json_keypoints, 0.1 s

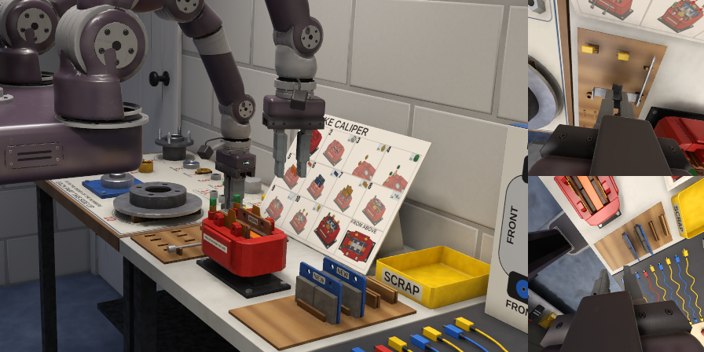R 393 -189 256, -1 0 -100, 94 -34 -1, 28. L 516 199 72, -1 0 -100, 0 -100 0, 13. Base. Camera -314 -1185 557, 53 81 -25, 84 -54 4
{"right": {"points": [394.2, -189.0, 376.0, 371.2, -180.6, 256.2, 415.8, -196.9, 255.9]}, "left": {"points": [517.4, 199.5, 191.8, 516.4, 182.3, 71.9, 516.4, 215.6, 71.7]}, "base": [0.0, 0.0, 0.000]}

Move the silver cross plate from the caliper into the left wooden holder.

{"right": {"points": [394.2, -188.9, 376.0, 371.1, -180.5, 256.2, 415.7, -196.8, 255.8]}, "left": {"points": [523.1, 213.2, 167.7, 523.1, 203.3, 47.7, 523.1, 223.3, 47.7]}, "base": [-0.2, 0.0, 0.000]}
